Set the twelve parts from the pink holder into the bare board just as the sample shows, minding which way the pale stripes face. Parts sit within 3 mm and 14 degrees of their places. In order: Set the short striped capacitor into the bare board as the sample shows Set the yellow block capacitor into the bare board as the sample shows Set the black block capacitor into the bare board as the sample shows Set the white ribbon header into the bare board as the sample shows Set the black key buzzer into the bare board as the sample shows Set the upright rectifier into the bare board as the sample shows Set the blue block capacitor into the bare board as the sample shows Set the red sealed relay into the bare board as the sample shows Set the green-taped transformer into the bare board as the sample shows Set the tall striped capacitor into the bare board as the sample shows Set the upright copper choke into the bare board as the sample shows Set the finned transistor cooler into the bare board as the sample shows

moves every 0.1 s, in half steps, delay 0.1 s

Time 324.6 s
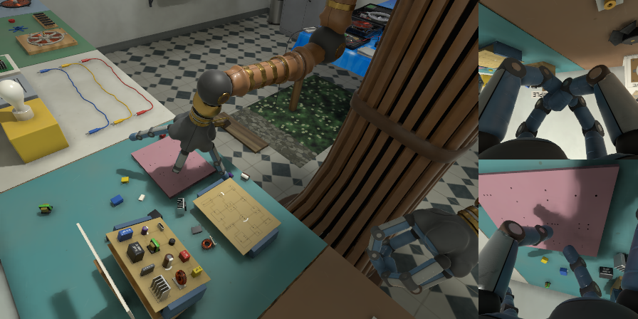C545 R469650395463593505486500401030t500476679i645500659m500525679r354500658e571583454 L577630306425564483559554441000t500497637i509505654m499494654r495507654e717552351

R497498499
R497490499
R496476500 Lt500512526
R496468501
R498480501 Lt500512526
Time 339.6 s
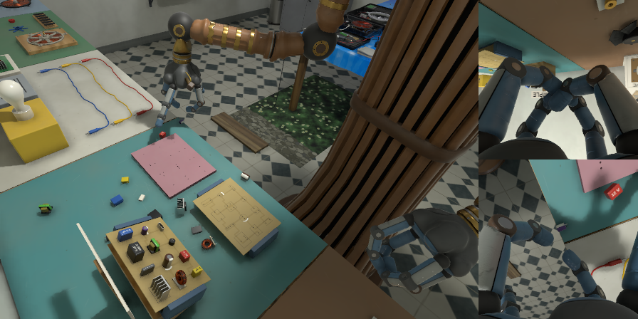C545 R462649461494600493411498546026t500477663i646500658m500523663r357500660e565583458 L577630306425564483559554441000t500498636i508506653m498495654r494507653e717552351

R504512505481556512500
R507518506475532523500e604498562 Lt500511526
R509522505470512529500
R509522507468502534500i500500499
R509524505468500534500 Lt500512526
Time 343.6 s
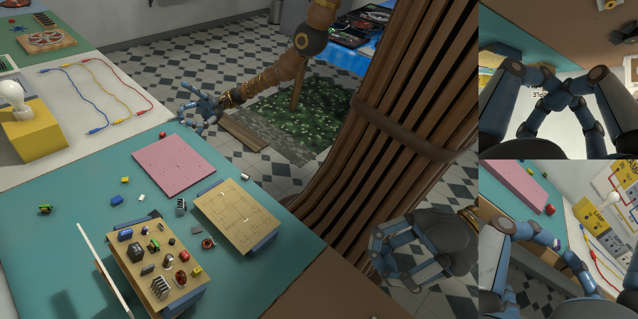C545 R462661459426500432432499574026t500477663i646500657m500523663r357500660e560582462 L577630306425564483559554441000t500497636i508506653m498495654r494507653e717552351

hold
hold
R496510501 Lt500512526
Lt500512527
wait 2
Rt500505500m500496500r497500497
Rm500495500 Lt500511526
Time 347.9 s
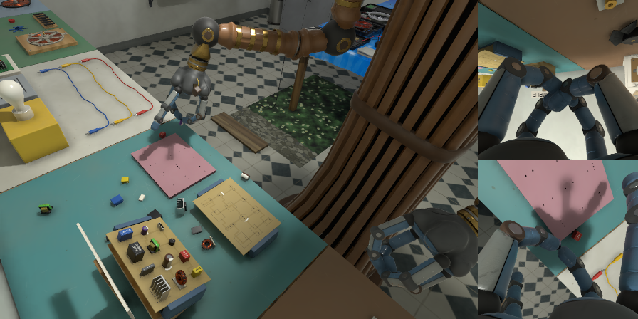C545 R466642433474594477418491556005t500488663i618500676m500513663r384500677e580583468 L577630306425564483559554441000t500497636i508506653m498495653r494507653e717552351

R517498418533458470500
R526500408528446474500
R542502404518434485500 Lt500511526
R552504407508428493500
R557506409503428497500
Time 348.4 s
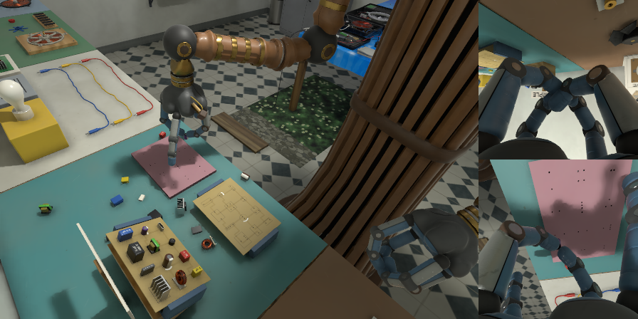C545 R473641411498600499401498513005t500488663i618500676m500513663r384500677e564583452 L577630306425564483560554441000t500497636i508506653m498494654r494507653e717552351

R557506409499428498500
R554508408499426496500
R552510409499428496500
R551516411497430499500
R549520416497434499500
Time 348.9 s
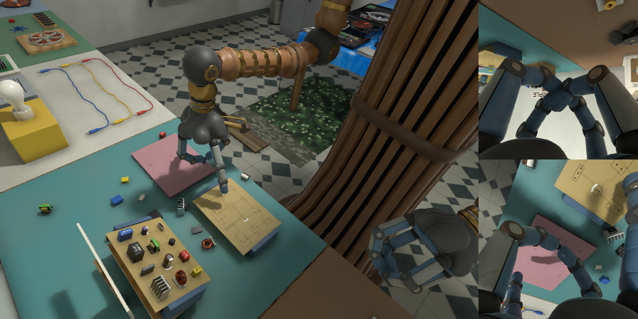C545 R490641386500600501417500445005t500488663i618500676m500513663r384500677e565583448 L578630306425564483559554441000t500497636i508506653m498494654r494507653e717552351

R543522428499444498500
R533528446499456498500
R518534469497474499500
R505532485497490499500
R499520496t500506495m500492495
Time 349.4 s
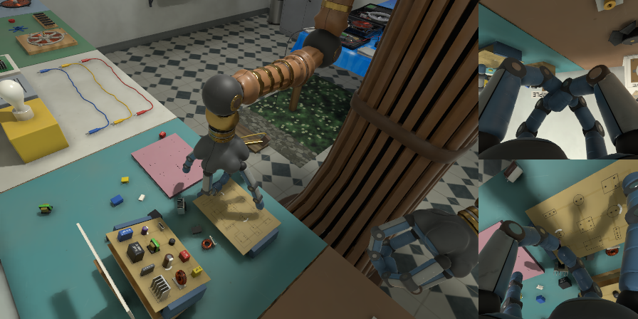C545 R501647369500600500451500413005t500488664i618500676m500513663r384500677e564582444 L578630306425564483559554441000t500497636i508506653m498495654r494507653e717552351

hold
Lt500512527
hold
hold
hold
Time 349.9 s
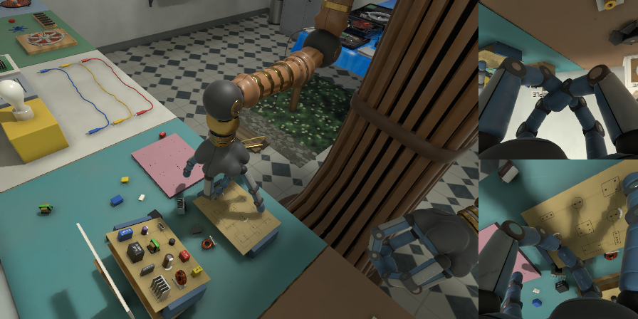C545 R501649368501600500452500412005t500488663i618500676m500513664r384500677e564582444 L577630306425564483559554441000t500496636i508506653m498495653r494507653e717552351

R495504498
Lt500511526
Lt500511526
hold
hold
R496506501492500497500
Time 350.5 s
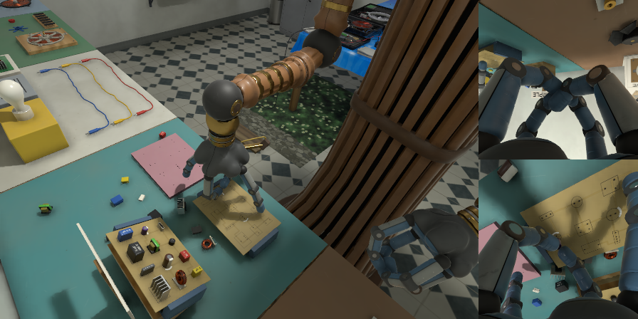C545 R501649368501600499452500412005t500488663i618500676m500513664r384500677e564582444 L577630306425564483559554441000t500497636i508506653m498494654r494507653e717552351

R497506503485500495500
R497506503
hold
R496508500
R496510500
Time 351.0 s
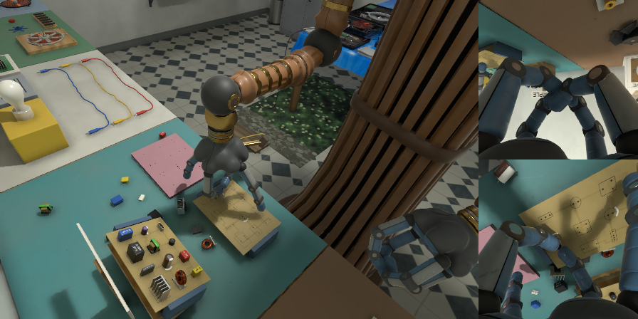C545 R501649368503600493452495412005t500488663i618500676m500513664r384500677e565583446 L577630306425564483559554441000t500497636i508506653m498494654r494507653e717552351

R496510500
R496510501
R496512501
R496512501
Rm500491493 Lt500512527
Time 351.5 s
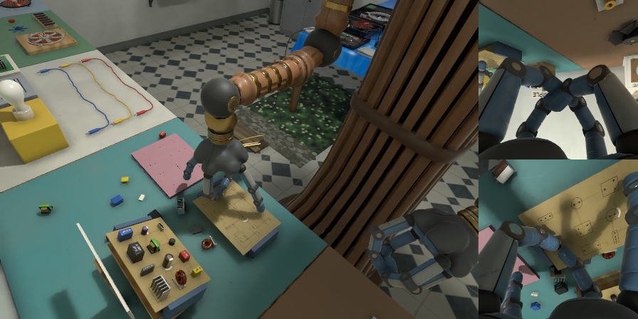C545 R501650368503600493452495412005t500488663i618500676m500513664r384500677e565583446 L577630306425564483559554441000t500497636i508506653m498495653r494507653e717552351

hold
hold
Rt500503498m500495497
Rt500501500m500500501
Rt500499500m500501500 Lt500511526
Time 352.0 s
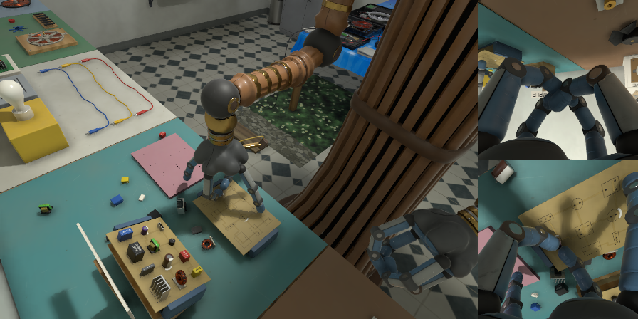C545 R501651368503600493452495412006t500488663i618500676m500513664r384500677e565583446 L577630306425564483559554441000t500497636i508506653m498495653r494507653e717552351

Rt500498500m500502500 Lt500511526
Rt500497500m500503500
Rt500493500i513500492m500506500r485500492
Ri516500490m500505499r483500491
Ri516500490r480500487
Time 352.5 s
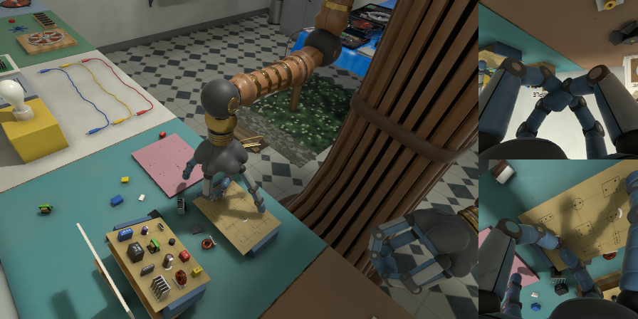C545 R501651368503600493452495412015t500483663i625500673m500518664r377500673e565583446 L577630306425564483559554441000t500497635i508506653m498494654r494507653e717552351

Ri515500489r484500489
Ri512500491r487500490
R496496500i508500493
R497480499
R497472499i501500499r497500497
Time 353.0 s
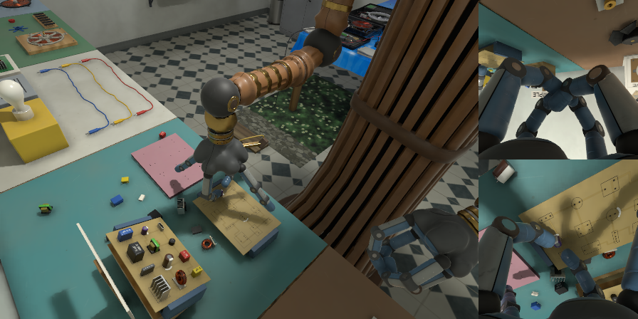C545 R501649368503600493452495412020t500481663i644500659m500520663r357500660e565583446 L577630306425564483559554441000t500497636i508506653m498494654r494507653e717552351

R496474500i503500497r496500496
R496484500499500498500i503500497
R496496500i505500496 Lt500512526
Ri503500497r497500497 Lt500512527
hold
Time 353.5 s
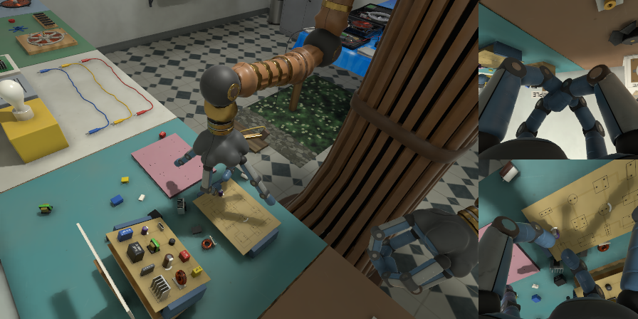C545 R501643368503600492452495412020t500481663i642500661m500520663r357500660e565583446 L577630306425564483559554441000t500497636i508506653m498495653r494508653e717552351

Ri505500496
Rt500496503i505500496m500504503r497500497
Rt500477514m500523514
Rt500451519i503500497m500548519 Lt500511526
Rt500434513m500570513r497500497 Lt500511526
Rt500437501m500562502
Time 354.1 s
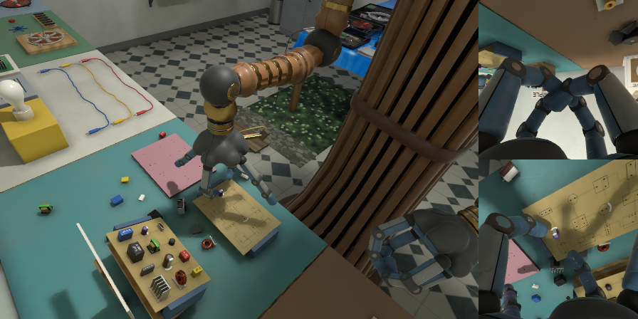C545 R501643368503600493452495412069t500455678i645500658m500543677r359500662e565583446 L577630306425564483559554441000t500497635i508506653m498494653r494507653e717552351

Rt500460496m500543496r497500497
Rr497500497
Rm500508498r494500494
hold
Rt500499499
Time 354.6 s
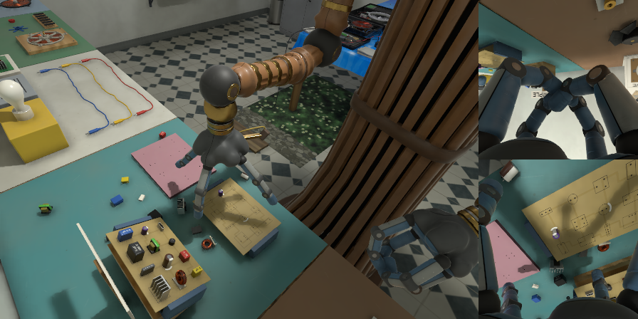C545 R501643368503600493452495412195t500391679i646500657m500609680r361500664e565583446 L577630306425564483559554441000t500497635i508506653m498495653r494507653e717552351

R482504503500504500500t500511500m500495500
R452504510502514499500t500513500m500489500
R423506517504526499500t500511500m500489500 Lt500511527
R400506520504534499500t500506499m500490499 Lt500511526
R385504524504538500500t500504499m500490499
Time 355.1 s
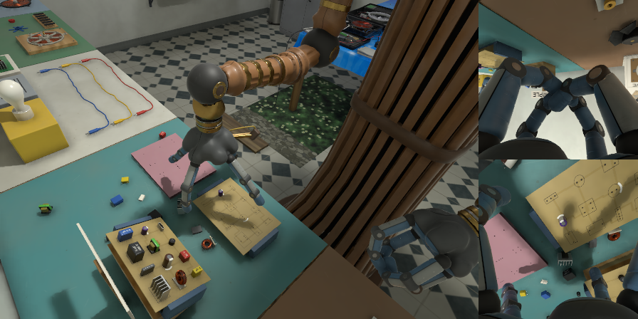C545 R492643370503600493443496418176t500403679i646500657m500599680r360500663e561582442 L578630306425564483559554441000t500497636i508506653m498494653r494507653e717552351

R379504526504540500500t500504500m500489500 Lt500512526
R379506526504540500500t500506500m500488500 Lt500512527
R379506526505540502500t500508500m500488500
R381510525505540502500t500508500m500488500
R381516525505540502500t500508500m500488500e458480476
